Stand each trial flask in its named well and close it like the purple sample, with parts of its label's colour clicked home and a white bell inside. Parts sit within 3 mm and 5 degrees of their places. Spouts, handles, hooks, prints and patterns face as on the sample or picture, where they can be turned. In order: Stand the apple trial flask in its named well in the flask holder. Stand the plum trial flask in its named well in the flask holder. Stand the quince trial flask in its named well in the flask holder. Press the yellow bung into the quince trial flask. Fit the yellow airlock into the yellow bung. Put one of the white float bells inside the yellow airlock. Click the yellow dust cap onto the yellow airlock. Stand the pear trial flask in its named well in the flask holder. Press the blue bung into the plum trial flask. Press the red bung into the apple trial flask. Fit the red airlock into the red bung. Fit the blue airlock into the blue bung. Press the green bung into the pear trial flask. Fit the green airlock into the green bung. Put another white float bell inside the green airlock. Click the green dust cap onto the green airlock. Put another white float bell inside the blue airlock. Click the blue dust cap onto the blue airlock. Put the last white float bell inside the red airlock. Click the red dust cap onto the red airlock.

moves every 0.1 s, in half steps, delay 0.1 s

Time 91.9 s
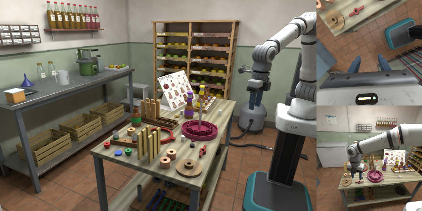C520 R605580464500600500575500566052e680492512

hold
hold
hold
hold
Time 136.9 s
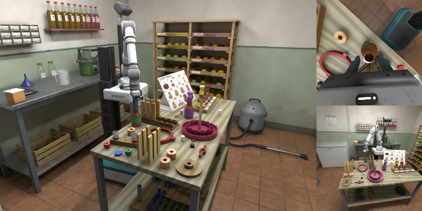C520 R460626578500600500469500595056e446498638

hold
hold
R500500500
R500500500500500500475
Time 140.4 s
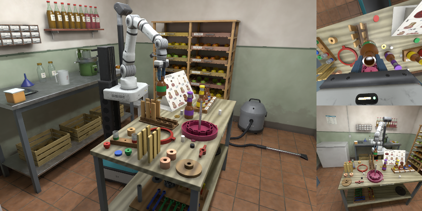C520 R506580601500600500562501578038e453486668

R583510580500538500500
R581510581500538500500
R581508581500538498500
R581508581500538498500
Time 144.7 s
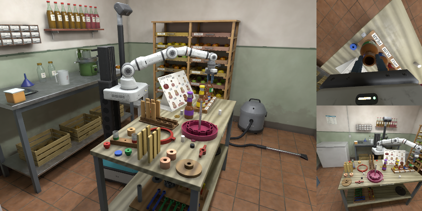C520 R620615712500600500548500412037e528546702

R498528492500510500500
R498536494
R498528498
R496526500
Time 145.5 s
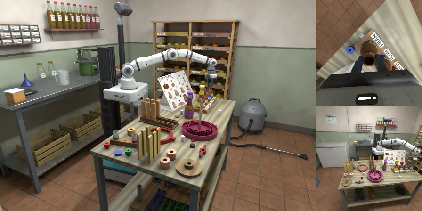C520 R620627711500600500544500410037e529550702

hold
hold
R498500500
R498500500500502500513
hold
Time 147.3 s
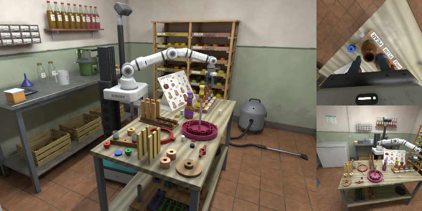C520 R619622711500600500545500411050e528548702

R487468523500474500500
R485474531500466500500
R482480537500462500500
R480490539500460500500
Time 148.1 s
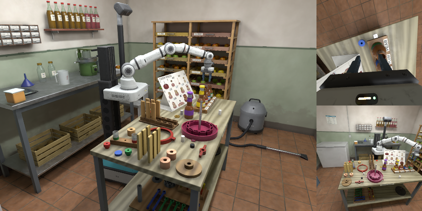C520 R613614723500600500580500439053e523538708

R489536522502460500500
R491538518502460500500
R491540514500462502500
R494540512500462500500
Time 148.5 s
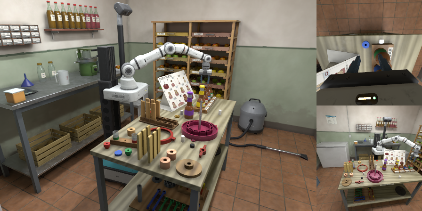C520 R611622728500600500593500464053e523539710

R494540512500460500500
R494540510500460500500
R494540510500460500500
R496540508500462500500
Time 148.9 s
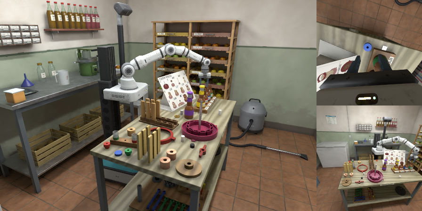C520 R610630730500600500600500492053e524541712

R496538508500462500500
R496538506500464500500
R496536506500468500500
R498530504500478500500
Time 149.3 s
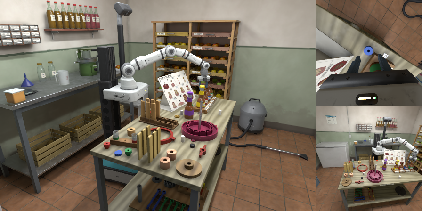C520 R609638732500600500598501519053e525545713

R500524502500488500500
R500518502500494500500
R498510500
R498504500
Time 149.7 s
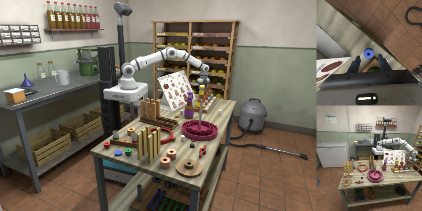C520 R609644732499600500595501530053e526548714

R500500500
hold
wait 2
R500512498
R498526496
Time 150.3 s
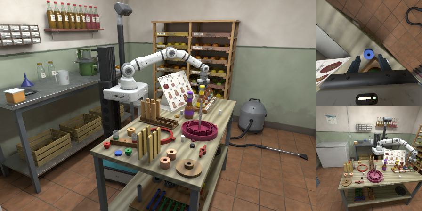C520 R609644733499600500595501530053e526548714

R498538496
R500540496502498498500
R500530498
R500516500500500500500
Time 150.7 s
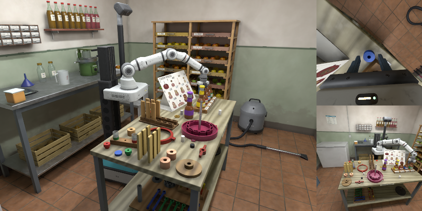C520 R609651732500600500595500530053e527551713

R498506500
hold
R500500500
R500498500500500500475
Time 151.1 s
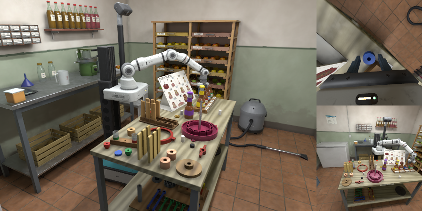C520 R609653732500600500595500530053e528552713

hold
R500500500
hold
hold
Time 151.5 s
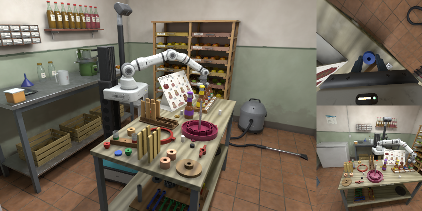C520 R609653732500600500595500530035e528553713

hold
hold
R500500500500500500493
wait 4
R496480498
R488456494
R475428483
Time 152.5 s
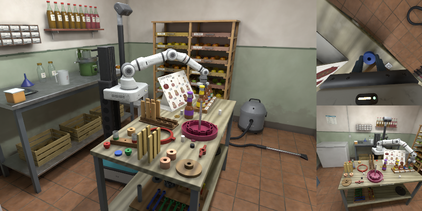C520 R608651732500600500595500530034e528552713

R461414470
R456404460
R456402454
R462402444
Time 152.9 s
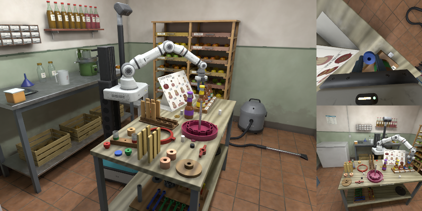C520 R601634725500600500595500530034e521534710

R475408435
R499420424
R524436413
R546456408
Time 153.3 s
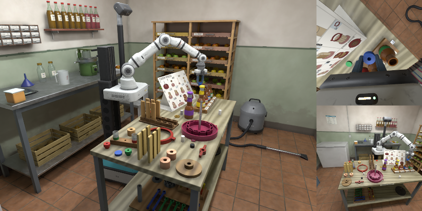C520 R597616711500600500595500530034e513520702

R558470406500500500500
R556482408
R544486416
R525494437
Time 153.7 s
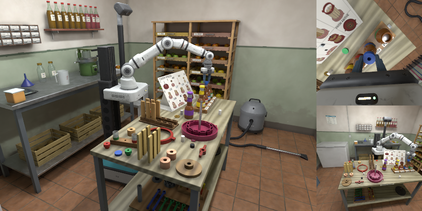C520 R608610692499600500595500530034e518526693

R512504460
R503510480
R500510492
hold
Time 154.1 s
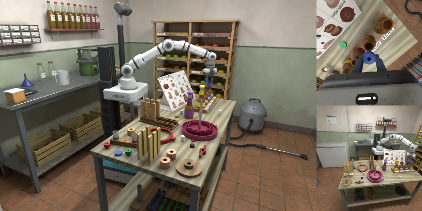C520 R610611684500600500595500530034e520530688

hold
hold
R495508516
R491518530
R491528532
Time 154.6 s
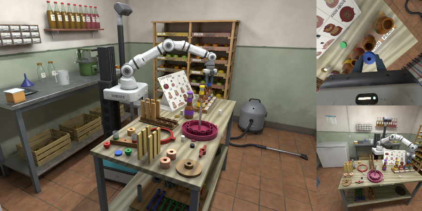C520 R610612685500600500595500530034e520530689

R495532520
R498532508
R498528502
R498520500
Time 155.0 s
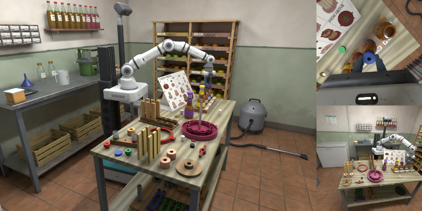C520 R609618690500600500595500530034e521531691

R498520500
hold
hold
hold
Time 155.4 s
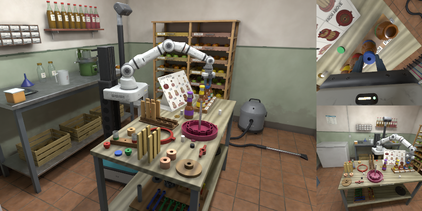C520 R609620690501600500595499530034e521531691

R498522502
R498530502
R498536502
R498536500
R498538500
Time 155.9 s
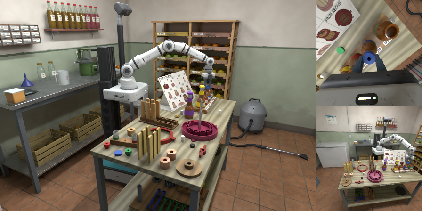C520 R609621690501600500595499530034e521532691

R498536500
R498522500
R498510500
R498506500
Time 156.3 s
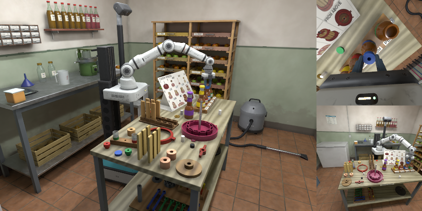C520 R609621690501600500595499530034e521532691

hold
hold
R498500500
R498494500
R498494500500494502500
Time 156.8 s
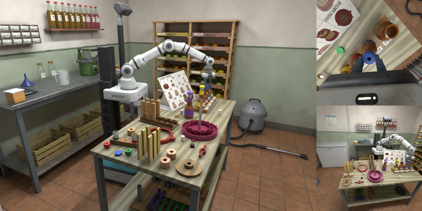C520 R609621690501600500595499530034e521531691

R498494500500490502500
R500494500500488500500
R500494500500488500500
R498500500
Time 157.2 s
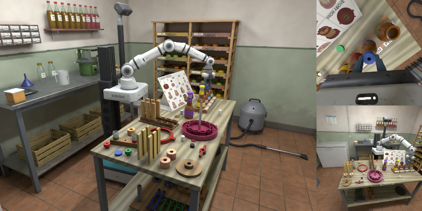C520 R609621690500600500593500537034e521531691

R498506500
R498506502
hold
R500506500
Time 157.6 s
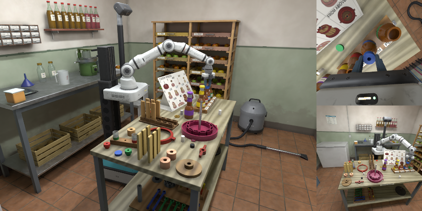C520 R609621690500600500592500539034e521531691

hold
R500506500500500500514
hold
hold
hold
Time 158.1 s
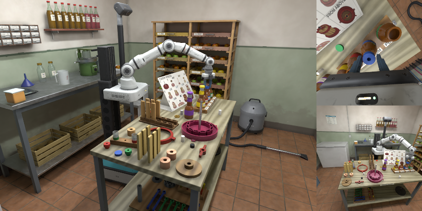C520 R609622690500600500592500539048e521531691

hold
hold
R500484500
R496466498500500500504
R481454485
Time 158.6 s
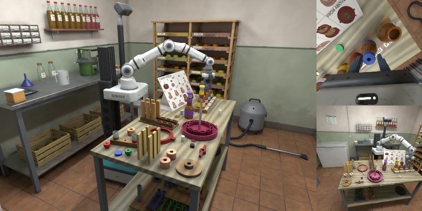C520 R609621690500600500592500539048e521531691

R461454468500504500500
R440454449500508500500
R427452437500510502500
R419454431500510502500
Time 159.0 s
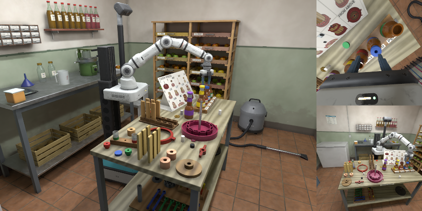C520 R602612684500600500593500536052e514521688

R417456428500512500500
R417460428500514500500
R417464428500514500500
R417468428500514502500
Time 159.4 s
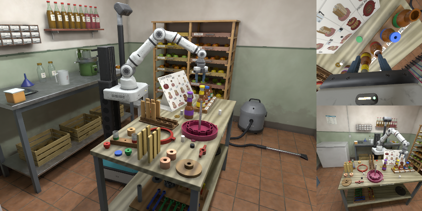C520 R585603670501600500596499528052e501507682

R415470428500516502500
R415470426500516502500
R415474426500516500500
R417476426500516500500
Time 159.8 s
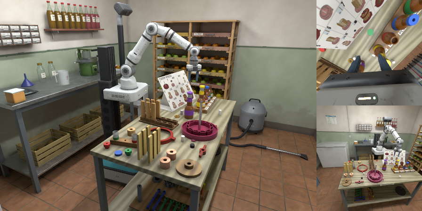C520 R568597655500600500598500518052e487498677

R415480426500516502500
R415482424498518502500
R415484422498518502500
R415484422500518500500
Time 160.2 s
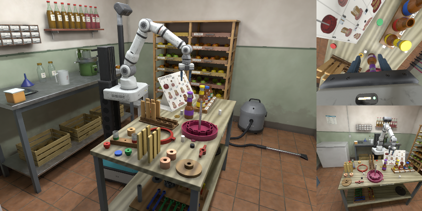C520 R550593640500600500600500506052e475492674

R415488424500518500500
R415492424500518502500
R415492422498518502500
R415494420500518502500
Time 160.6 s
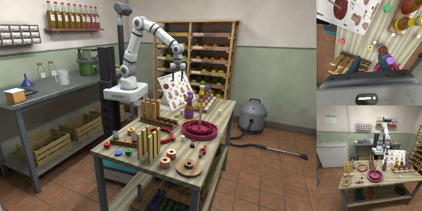C520 R533590624500600501600500493052e465488671

R415496420500518500500
R417502422500520500500
R417504422498520502500
R417504420498518502500
